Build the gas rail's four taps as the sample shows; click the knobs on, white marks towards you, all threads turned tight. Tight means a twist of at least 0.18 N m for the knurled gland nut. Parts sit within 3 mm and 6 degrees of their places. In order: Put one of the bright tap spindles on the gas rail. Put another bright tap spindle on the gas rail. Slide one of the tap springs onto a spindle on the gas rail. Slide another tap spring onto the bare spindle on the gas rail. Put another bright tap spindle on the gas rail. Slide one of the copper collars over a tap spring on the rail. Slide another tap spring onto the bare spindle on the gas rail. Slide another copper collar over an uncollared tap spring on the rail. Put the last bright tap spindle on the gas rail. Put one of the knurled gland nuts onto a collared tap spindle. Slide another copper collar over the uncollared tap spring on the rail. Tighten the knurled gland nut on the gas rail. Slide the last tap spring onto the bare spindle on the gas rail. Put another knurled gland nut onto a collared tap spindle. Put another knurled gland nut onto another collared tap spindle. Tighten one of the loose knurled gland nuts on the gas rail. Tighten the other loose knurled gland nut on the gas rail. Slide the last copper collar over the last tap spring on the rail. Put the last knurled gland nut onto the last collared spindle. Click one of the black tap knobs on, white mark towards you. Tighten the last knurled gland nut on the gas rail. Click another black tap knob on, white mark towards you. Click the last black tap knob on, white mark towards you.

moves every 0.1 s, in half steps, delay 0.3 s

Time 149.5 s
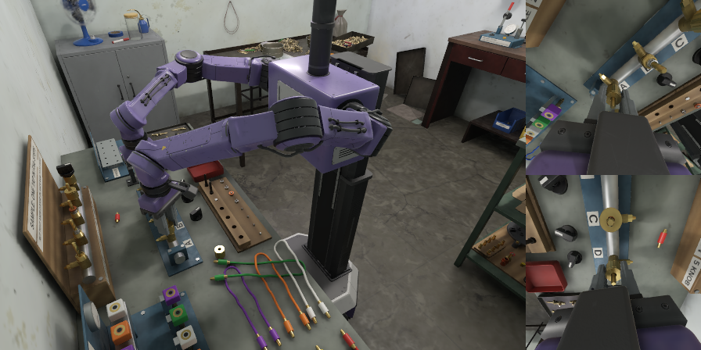C537 R408654448500600500415500447026e436589527 L438653396500600500549500587027e516570385

R502500500502640500500e511466489 L500504502500640500500
R502500500500642500500 L500504502502640500500
R502500500500640500500e511468487 L500504502502640500500e504542478
R502500500502640500500 L500504502500640500500
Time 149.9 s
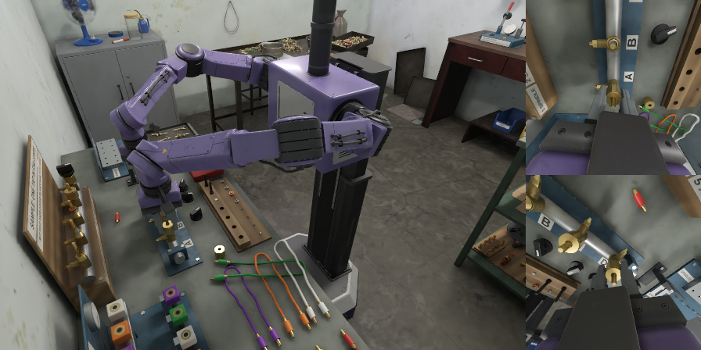C537 R408654448500600500404500528026e437584525 L438653396500600500597500524027e517576380

R502500500502640500500e514470483 L500504502500640500500
R502500500500640500500 L500504502500640500500
R502500500500640500500 L500504502500640500500e505538486
R502500500500640500500 L500504502500642500500
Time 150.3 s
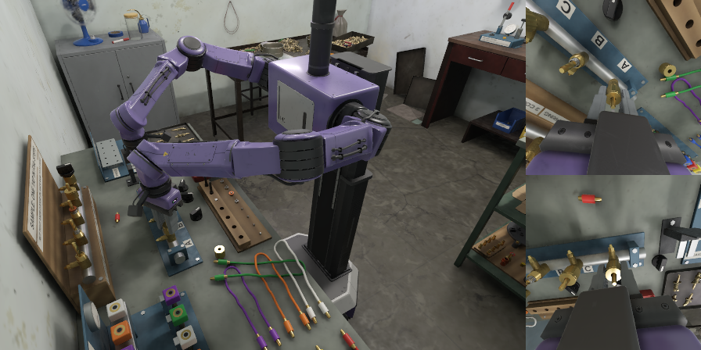C537 R408654448500600500456500590026e439578523 L438653396500600500584500445027e518582377

R502500500500640500500e521466476 L500504502500638500500
R502500500500640500500 L500504500500618500500
R502500500500638500500 L500504500500594500500
R502500500500618500500e521474476 L500504500500562500500
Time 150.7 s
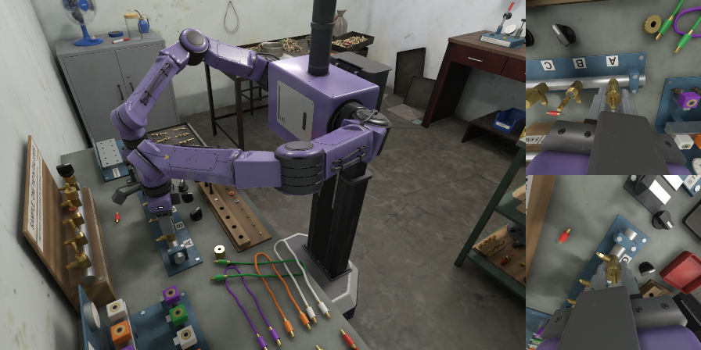C537 R408654448500600500537500593026e442572520 L438653396500600500517500401027e518588375

R502500500500592500500 L500504500500536500500
R502500500500558500500
R502500500500534500500
Re509492491
